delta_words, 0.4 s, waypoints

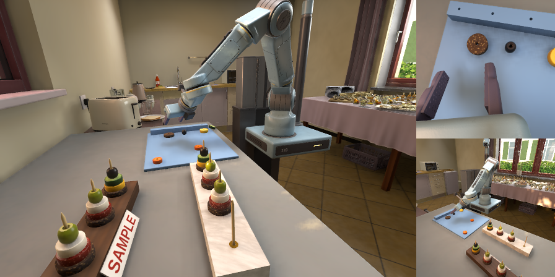R -122 173 770, -45 68 58, 79 0 61, 54. Camera 269, -1 32 95, 100 4 0

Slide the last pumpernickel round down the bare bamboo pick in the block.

R left 29 down 50 away 47 ccw 1
